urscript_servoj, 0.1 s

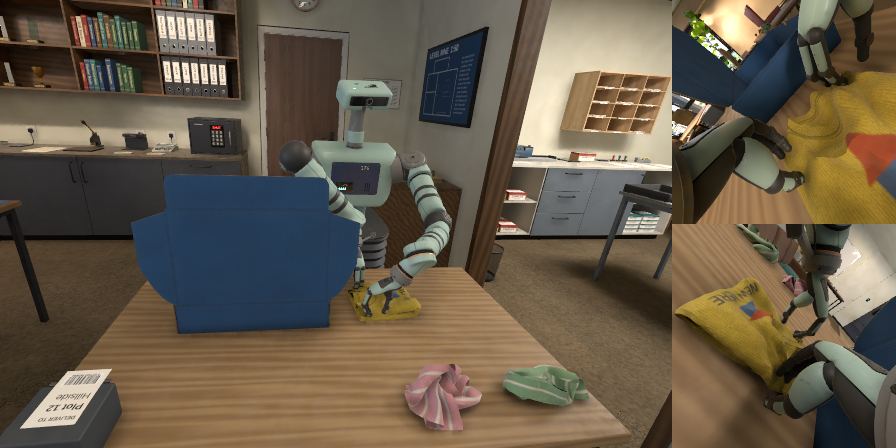R joints 111 28 -121 118 -158 76 -66, 429 -33 32, 0 0 -100, 100 -1 0, 27, tips 13 20 104, 18 59 105, 3 60 105. L joints 65 17 -39 56 101 -85 -32, 569 -3 25, 0 0 -100, -1 100 0, 28, tips 12 -19 105, 18 -60 105, 3 -60 105. Torso joints 228. Base. Camera 1314 -241 566, -93 14 -35, 13 99 5
servoj([1.9442, 0.4849, -2.1135, 2.0636, -2.7585, 1.3188, -1.1456]) # right
rq_move(168) # right
set_thumb([0.013, 0.020, 0.104]) # right
set_index([0.018, 0.059, 0.105]) # right
set_middle([0.003, 0.060, 0.105]) # right
servoj([1.1352, 0.2982, -0.6778, 0.9815, 1.7688, -1.4854, -0.5505]) # left
rq_move(165) # left
set_thumb([0.012, -0.019, 0.105]) # left
set_index([0.018, -0.060, 0.105]) # left
set_middle([0.003, -0.060, 0.105]) # left
set_torso([0.228])
set_base([0.000, 0.000, 0.0000])

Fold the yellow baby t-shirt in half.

rq_move(170) # right
set_thumb([0.013, 0.020, 0.105]) # right
set_index([0.018, 0.061, 0.106]) # right
set_middle([0.003, 0.058, 0.105]) # right
set_thumb([0.012, -0.018, 0.105]) # left
set_index([0.018, -0.061, 0.105]) # left
set_middle([0.003, -0.061, 0.105]) # left
